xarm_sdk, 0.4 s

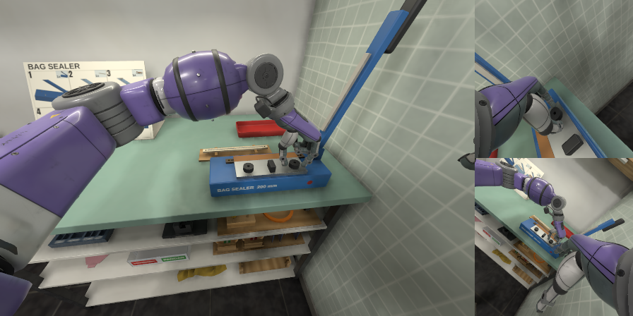R 338 -151 261, 0 0 -100, 80 60 0, 96, tips 15 -12 123, 21 106 124, 4 106 125, -13 107 122. L 562 13 84, 0 1 -100, -31 95 1, 19, tips 15 -23 124, 15 -71 125, 7 -43 73, -10 -40 65. Base. Head 22 37. Camera 214 32 337, 74 30 -61, 37 -93 0
right.set_servo_cartesian([338.1, -151.5, 261.2, -179.7, 0.1, 126.8])
right.set_gripper_position(850)
right.move_thumb(15.0, -12.0, 123.1)
right.move_index(21.1, 105.7, 124.2)
right.move_middle(4.0, 106.3, 125.3)
right.move_ring(-12.5, 106.7, 121.6)
left.set_servo_cartesian([561.7, 13.0, 83.9, 179.6, -0.1, -162.1])
left.set_gripper_position(165)
left.move_thumb(14.9, -23.4, 124.1)
left.move_index(15.2, -70.8, 125.5)
left.move_middle(6.5, -43.3, 73.2)
left.move_ring(-9.9, -40.4, 65.3)
base.move(0.0, 0.0, 0.0)
head.move(21.8, 37.3)

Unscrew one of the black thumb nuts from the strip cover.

right.set_servo_cartesian([338.1, -151.7, 261.0, -179.7, 0.1, 126.8])
right.move_thumb(14.9, -12.0, 123.1)
left.set_servo_cartesian([562.2, 12.7, 84.2, 179.9, 0.0, -213.2])
left.set_gripper_position(109)
left.move_thumb(14.9, -27.4, 124.0)
left.move_index(15.2, -65.8, 125.4)
left.move_middle(5.7, -43.3, 74.4)
left.move_ring(-9.9, -40.2, 66.1)
